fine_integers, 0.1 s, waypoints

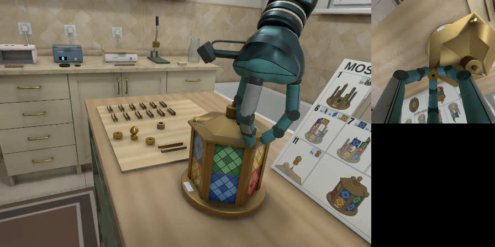R 336 -474 161, 0 1 -100, 99 12 0, 18, tips 0 -17 152, 15 9 152, -14 8 152. Base. Camera -6 -637 324, 68 63 -39, 70 -71 7
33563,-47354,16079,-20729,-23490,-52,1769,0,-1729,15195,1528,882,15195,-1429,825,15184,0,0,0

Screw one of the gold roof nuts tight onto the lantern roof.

33595,-47239,16121,-20500,-23709,-97,289,0,-1330,15095,922,579,14994,-838,630,14987,-20,1,-3
